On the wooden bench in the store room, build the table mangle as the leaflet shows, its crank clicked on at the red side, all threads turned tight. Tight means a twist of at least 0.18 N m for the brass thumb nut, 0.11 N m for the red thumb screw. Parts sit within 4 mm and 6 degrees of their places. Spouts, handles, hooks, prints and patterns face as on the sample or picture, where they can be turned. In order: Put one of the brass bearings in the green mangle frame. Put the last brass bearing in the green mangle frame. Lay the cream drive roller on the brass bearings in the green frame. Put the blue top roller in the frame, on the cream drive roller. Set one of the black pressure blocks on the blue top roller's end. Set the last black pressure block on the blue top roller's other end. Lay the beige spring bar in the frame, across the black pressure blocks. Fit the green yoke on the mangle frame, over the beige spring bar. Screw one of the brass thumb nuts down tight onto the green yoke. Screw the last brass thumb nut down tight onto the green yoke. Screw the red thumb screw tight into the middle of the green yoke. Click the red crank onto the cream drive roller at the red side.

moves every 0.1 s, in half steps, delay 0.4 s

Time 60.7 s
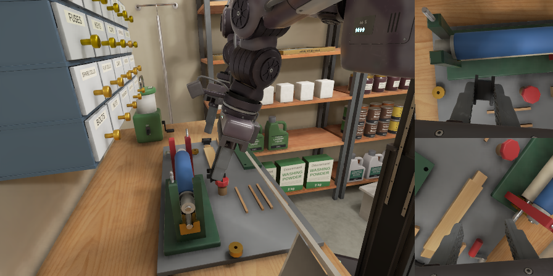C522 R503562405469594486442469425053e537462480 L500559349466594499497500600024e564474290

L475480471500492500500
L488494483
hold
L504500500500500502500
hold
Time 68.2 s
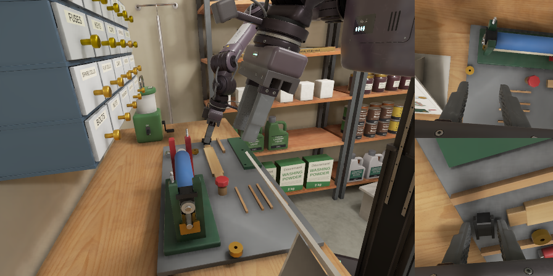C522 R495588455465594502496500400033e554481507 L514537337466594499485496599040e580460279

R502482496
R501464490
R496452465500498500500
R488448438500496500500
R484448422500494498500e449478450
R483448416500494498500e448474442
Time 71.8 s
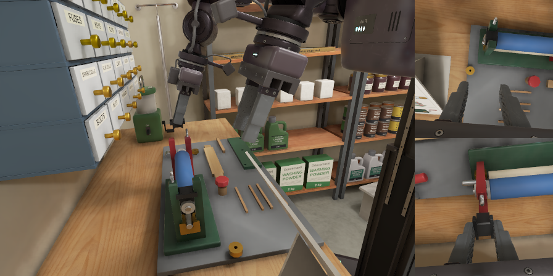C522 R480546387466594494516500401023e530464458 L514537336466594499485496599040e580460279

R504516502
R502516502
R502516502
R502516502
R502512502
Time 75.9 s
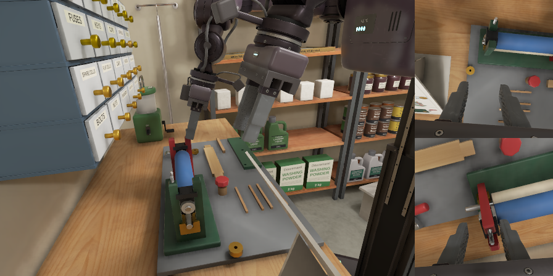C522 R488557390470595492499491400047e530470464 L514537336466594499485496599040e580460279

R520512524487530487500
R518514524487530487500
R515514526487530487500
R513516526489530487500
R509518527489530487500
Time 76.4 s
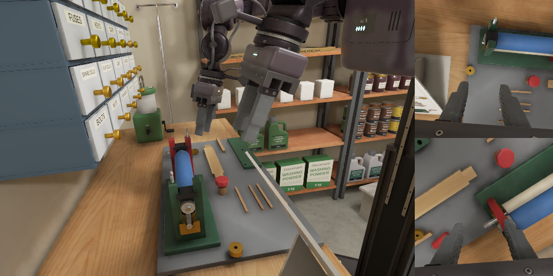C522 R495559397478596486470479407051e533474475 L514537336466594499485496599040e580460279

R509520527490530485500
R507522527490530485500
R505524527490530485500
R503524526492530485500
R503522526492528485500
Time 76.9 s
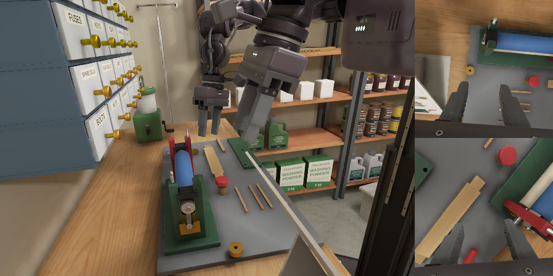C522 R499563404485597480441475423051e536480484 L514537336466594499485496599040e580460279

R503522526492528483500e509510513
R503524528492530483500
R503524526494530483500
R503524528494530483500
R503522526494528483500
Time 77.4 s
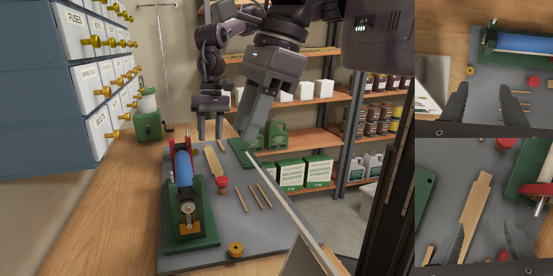C522 R500571412494596473417481448051e541485492 L514537337466594499485496599040e580460279

R503522525494526483500
R502518518495520487500
R502512514499514492500
R503504506500508496500
hold
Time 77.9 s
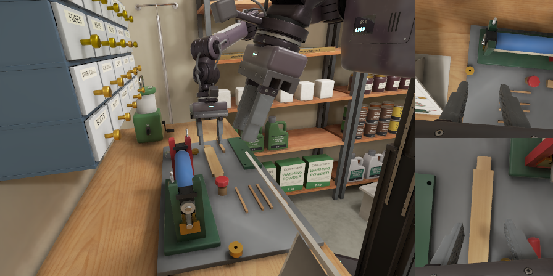C522 R500577419502595468404492473051e544489496 L514537337466594499485496599040e580460279

hold
hold
hold
R502498498
hold
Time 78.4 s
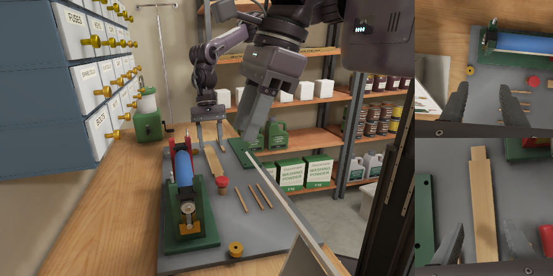C522 R500580422504594466401499485051e545490497 L514537337466594499485496599040e580460279

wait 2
R503512494
R503526490
R505534488500500502500
R505536487
R503532488500500502500
R503522490
R505510494
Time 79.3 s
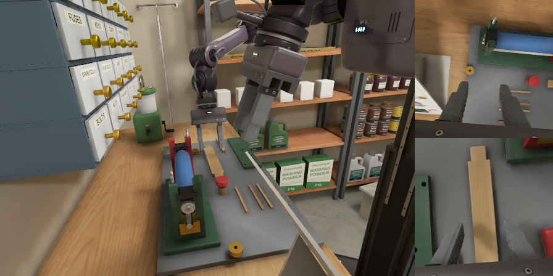C522 R500584420504594466401499484051e544493495 L514537337466594499485496599040e580460279

hold
hold
R502498502500500500460
R502498500500500500460
R502498500500500500460
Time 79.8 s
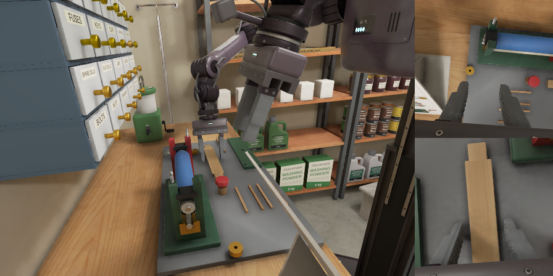C522 R500591418503594466401498484051e544495493 L514537337466594499485496599040e580460279

R502498500500500500460
R502498500500500500465
hold
R502496500
R502482498
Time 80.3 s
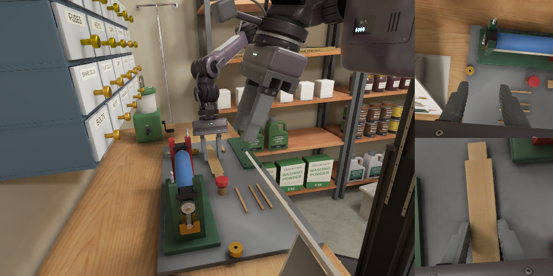C522 R501590418504594466401498484034e544495493 L514537337466594499485496599040e580460279

R503462494e496480500
R503446474
R503436452
R503432436
R501430430
R503430430500498498500
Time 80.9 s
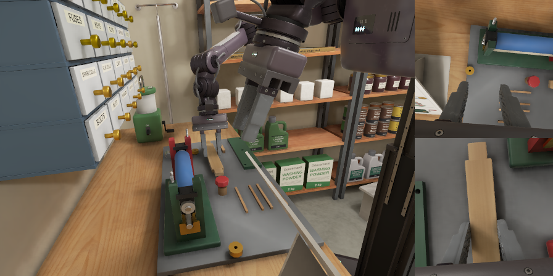C522 R500585417503594466401498484034e544493494 L514537337466594499485496599040e580460279

R503430430
R503432430
R503432432e476470445
R497434429e475464437
R488440426e476454427
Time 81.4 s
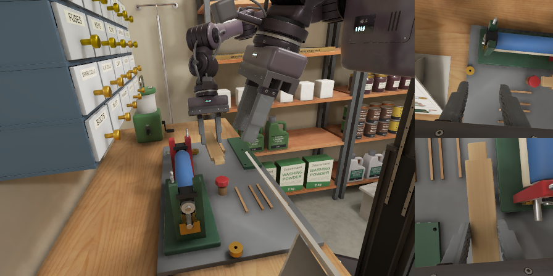C522 R501566398504594466401499484034e537488485 L514537336466594499485496599040e580460279

R474452425500500498500e479454415
R460464423
R449482428
R444492438
R458506459
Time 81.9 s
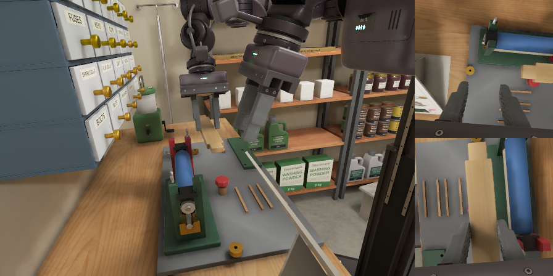C522 R498549378505594466401499483034e531478469 L514536336466594499485496599040e580459279

R476510479
R490508495
hold
hold
hold
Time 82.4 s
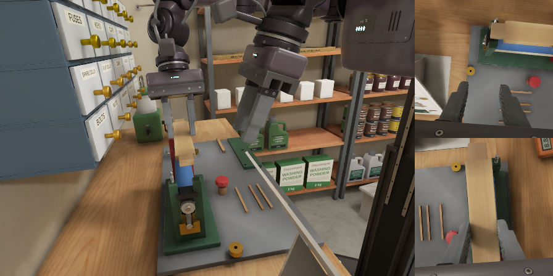C522 R485547361506594467401500483034e529474442 L514537336466594499485496599040e580460279

hold
hold
R504500504
R505500507
hold
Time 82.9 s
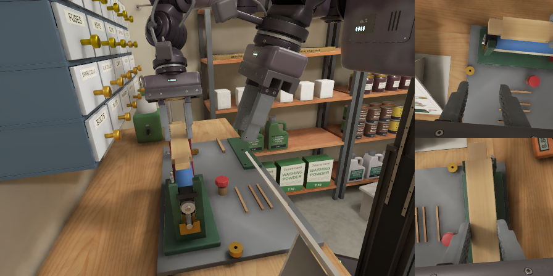C522 R484548361505594466401500484034e529474441 L514537336466594499485496599040e580460279

hold
hold
hold
R504510502
R502522504
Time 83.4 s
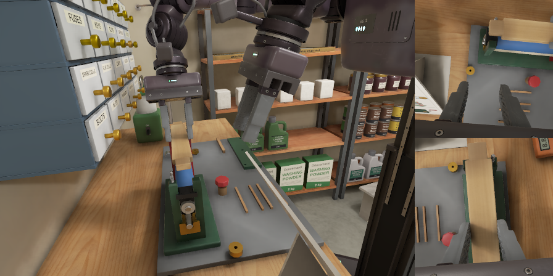C522 R485548361505594466401500484034e529474442 L514537336466594499485496599040e580460279

R502526504
R504526504
R504520504
R504512502
R504510502
R504514502
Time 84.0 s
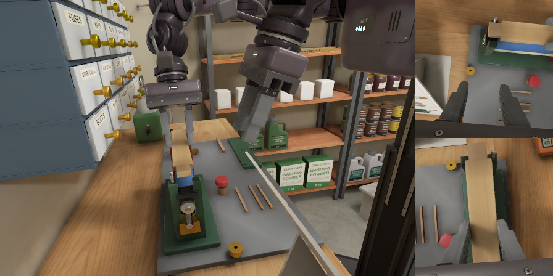C522 R484552361506594466401500484034e529477441 L514537336466594499485496599040e580460279

R502516504
R504516504
R504508502
hold
hold
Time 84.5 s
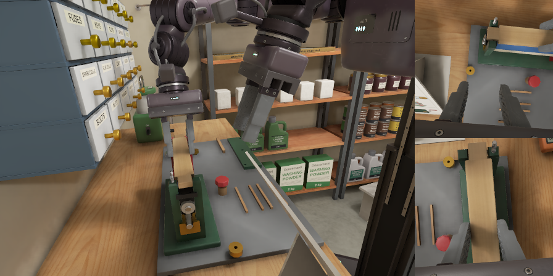C522 R485558361505594466401500484034e529480441 L514537336466594499485496599040e580460279

R504498504
R504498504500502500515
hold
hold
hold
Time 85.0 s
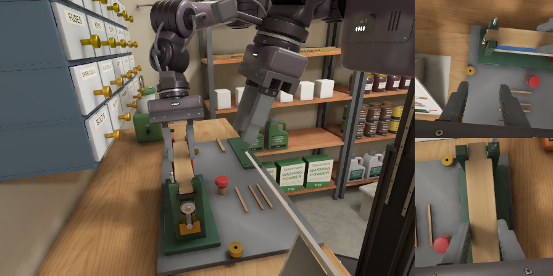C522 R485559361505594467401500484034e529480441 L514537336466594499485496599040e580460279

hold
hold
R502496504
R503482510
R508468519
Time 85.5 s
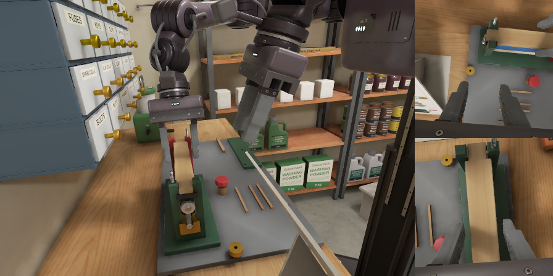C522 R485559361505594467401500484049e529481441 L514537336466594499485496599040e580460279

R530472537
R554482556500500500523
R569490566e504500593
R573498570e510504592
R571508574e517512588
R564516575e523514583
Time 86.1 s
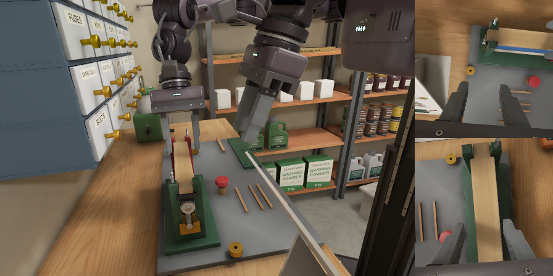C522 R487555365505594467401500484049e528479448 L514537336466594499485495599040e580460279

R556524578e528516579
R548532582e534516576
R541538585500502498500e540520575
R535538584e546514573
R535542584500500500500e547516565
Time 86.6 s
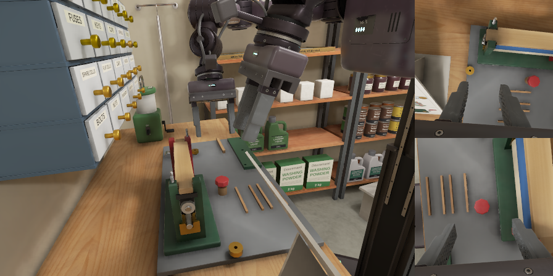C522 R507556387505594466401499485072e534481480 L514536336466594499485496599040e580460279

R531540584e548510559
R533542584500500500500e554508558
R531540582e557508554
R531540582e557506548
R530538578e552502540
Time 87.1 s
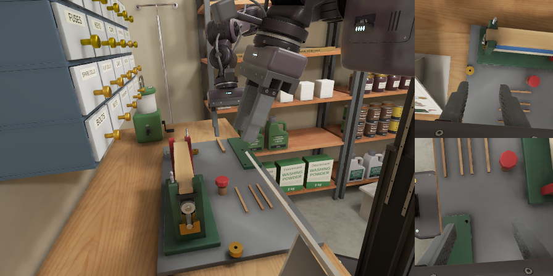C522 R516566408504594466401499486072e545485497 L514537337466594499485496599040e580459279

R526530559
R516520538500502500500
R508508519
hold
hold
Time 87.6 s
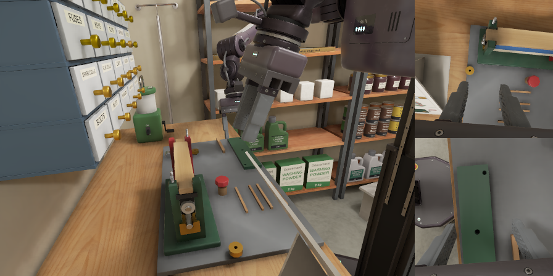C522 R524578431505594466401500486072e561486512 L514537337466594499485496599040e580460279

hold
hold
hold
R502498498
R502498496
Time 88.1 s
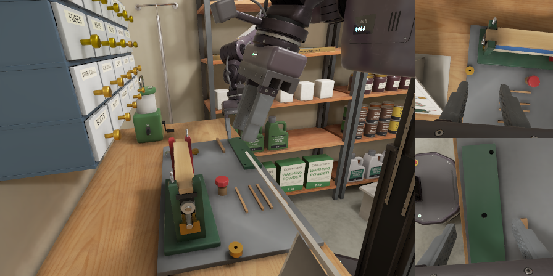C522 R526580436504594466401500486072e566486515 L514537337466594499485496599040e580460279

hold
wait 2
R503512494
R503528488502500500500
R503536486
R503536486
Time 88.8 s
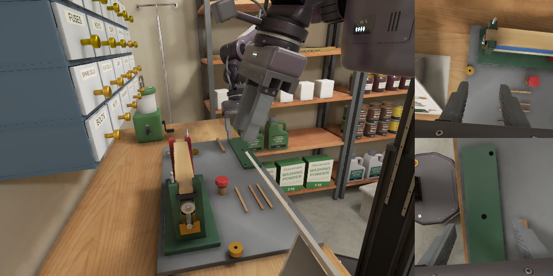C522 R526580436504594466401500486072e565486514 L514537337466594499485496599040e580460279

R503530488
R505522492
R502510496
R502502498
hold
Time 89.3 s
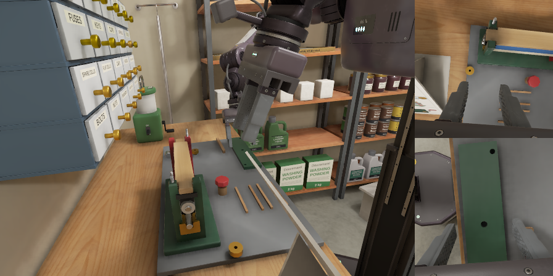C522 R526588433505594467401500486072e562489512 L514537337466594499485496599040e580460279

R502498500500500500460
R502498500500500500460
R502498500500500500460
hold
R502498498500500500460
R502500498500500500490
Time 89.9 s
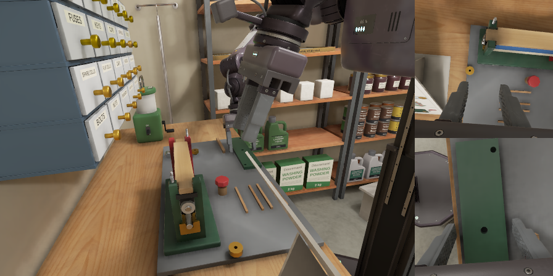C522 R527591432505594467401500486072e560491511 L514537337466594499485496599040e580460279

R502496498500500500490
R500480496500500500490
R497458490
R489442467
R482436440
R474434425500498500500e444486456
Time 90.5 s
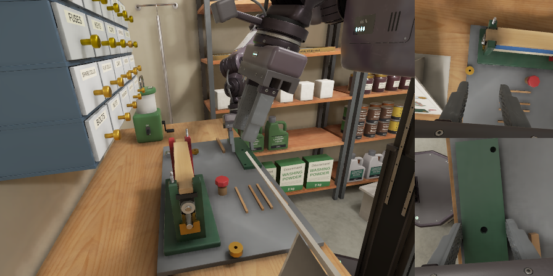C522 R527590432505594467401500486056e560490511 L514537337466594499485496599040e580460279

R470434418e441486447
R471436418e444486444
R472436421e448482442
R474436421e447480434
R474436421e451480430
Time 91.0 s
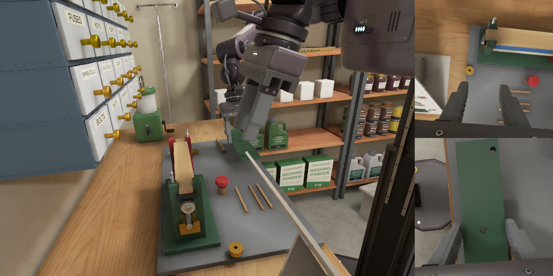C522 R523577421505594467401500486056e553488505 L514536337466594499485496599040e580460279

R472436421498498502500e457474431
R466440420
R460448421
R452454420
R442468423
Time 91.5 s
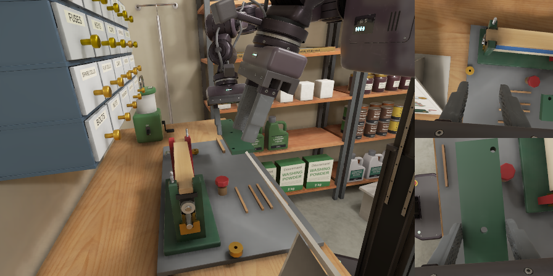C522 R513558396505594467401500486056e537481485 L514536337466594499485496599040e580460279

R433480429
R429488434500498500500
R430494440
R448504456498500502500
R470510477
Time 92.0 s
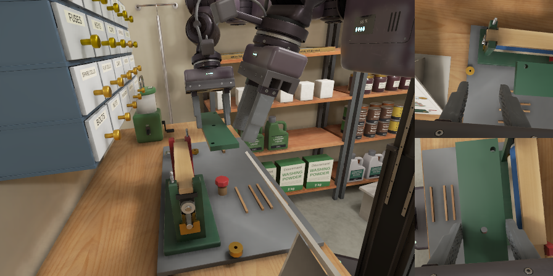C522 R501547376505594466401500485056e530476466 L514537336466594499485496599040e580460279

R488506495
hold
hold
hold
hold
